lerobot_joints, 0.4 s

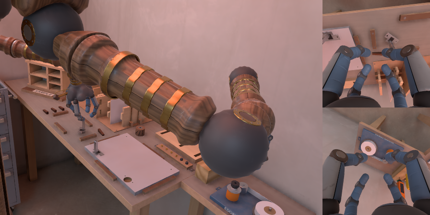R joints 82 78 -98 118 60 -80 -29, 621 -485 293, 28 -13 -95, 37 93 -1, 65, tips 0 -43 179, 43 0 179, 0 43 179, -43 0 179. L joints 86 65 -123 134 36 -82 8, 463 321 146, 24 5 -97, -63 77 -11, 46, tips 0 32 179, 32 0 179, 0 -33 179, -33 0 179. Torso joints 551. Base. Camera -194 -890 822, 63 66 -41, 75 -66 10
{"right_j1.pos": 81.5, "right_j2.pos": 78.3, "right_j3.pos": -97.9, "right_j4.pos": 117.8, "right_j5.pos": 59.9, "right_j6.pos": -80.0, "right_j7.pos": -29.3, "right_grip.pos": 34, "right_thumb_x.pos": 0.0, "right_thumb_y.pos": -42.5, "right_thumb_z.pos": 179.0, "right_index_x.pos": 42.6, "right_index_y.pos": 0.0, "right_index_z.pos": 178.7, "right_middle_x.pos": 0.0, "right_middle_y.pos": 42.6, "right_middle_z.pos": 178.7, "right_ring_x.pos": -42.6, "right_ring_y.pos": 0.0, "right_ring_z.pos": 178.7, "left_j1.pos": 86.2, "left_j2.pos": 64.9, "left_j3.pos": -122.7, "left_j4.pos": 134.5, "left_j5.pos": 36.1, "left_j6.pos": -82.0, "left_j7.pos": 8.2, "left_grip.pos": 23, "left_thumb_x.pos": 0.0, "left_thumb_y.pos": 32.5, "left_thumb_z.pos": 178.9, "left_index_x.pos": 32.4, "left_index_y.pos": -0.3, "left_index_z.pos": 178.9, "left_middle_x.pos": -0.2, "left_middle_y.pos": -32.8, "left_middle_z.pos": 179.2, "left_ring_x.pos": -33.3, "left_ring_y.pos": 0.2, "left_ring_z.pos": 178.7, "t1.pos": 551.3, "forward.pos": 0.0, "left.pos": 0.0, "turn_left.pos": 0.0}

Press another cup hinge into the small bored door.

{"right_j1.pos": 81.5, "right_j2.pos": 78.3, "right_j3.pos": -97.9, "right_j4.pos": 117.8, "right_j5.pos": 59.9, "right_j6.pos": -80.0, "right_j7.pos": -29.2, "right_grip.pos": 34, "right_thumb_x.pos": 0.0, "right_thumb_y.pos": -42.3, "right_thumb_z.pos": 179.2, "right_index_x.pos": 42.9, "right_index_y.pos": 0.0, "right_index_z.pos": 178.8, "right_middle_x.pos": 0.0, "right_middle_y.pos": 42.9, "right_middle_z.pos": 178.8, "right_ring_x.pos": -42.9, "right_ring_y.pos": 0.0, "right_ring_z.pos": 178.8, "left_j1.pos": 93.7, "left_j2.pos": 63.9, "left_j3.pos": -124.1, "left_j4.pos": 130.5, "left_j5.pos": 32.5, "left_j6.pos": -76.5, "left_j7.pos": 10.7, "left_grip.pos": 24, "left_thumb_x.pos": 0.0, "left_thumb_y.pos": 32.6, "left_thumb_z.pos": 178.9, "left_index_x.pos": 32.5, "left_index_y.pos": -0.3, "left_index_z.pos": 178.8, "left_middle_x.pos": -0.3, "left_middle_y.pos": -32.7, "left_middle_z.pos": 179.2, "left_ring_x.pos": -33.1, "left_ring_y.pos": 0.2, "left_ring_z.pos": 178.8, "t1.pos": 551.4, "forward.pos": 0.0, "left.pos": -0.1, "turn_left.pos": 0.0}
